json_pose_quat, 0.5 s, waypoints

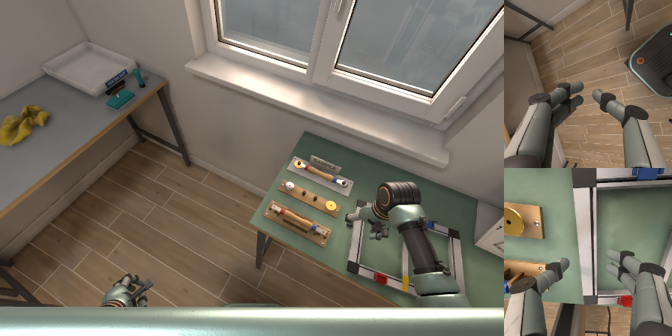R 391 -356 45, 0 0 -100, -35 -94 0, 54, tips 0 -36 145, 12 35 147, -12 34 147. L 204 297 101, 40 12 -91, -70 -61 -38, 12, tips 0 15 146, 12 -14 146, -12 -14 146. Base. Head 0 56. Camera 122 0 801, 56 0 -83, 0 -100 0
{"right": {"position": [0.391, -0.356, 0.045], "rotation": [0.001, 0.984, -0.178, -0.002], "gripper": 0.054, "thumb": [0.000, -0.036, 0.145], "index": [0.012, 0.035, 0.147], "middle": [-0.012, 0.034, 0.147]}, "left": {"position": [0.204, 0.297, 0.101], "rotation": [0.142, -0.883, 0.419, -0.157], "gripper": 0.012, "thumb": [0.000, 0.015, 0.146], "index": [0.012, -0.014, 0.146], "middle": [-0.012, -0.014, 0.146]}, "base": [0.000, 0.000, 0.000], "head": [0.002, 0.978]}

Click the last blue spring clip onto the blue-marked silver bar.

{"right": {"position": [0.390, -0.356, 0.019], "rotation": [0.000, 0.983, -0.181, 0.001], "gripper": 0.037, "thumb": [0.000, -0.029, 0.145], "index": [0.012, 0.026, 0.147], "middle": [-0.012, 0.025, 0.147]}, "left": {"thumb": [0.000, 0.014, 0.145]}}
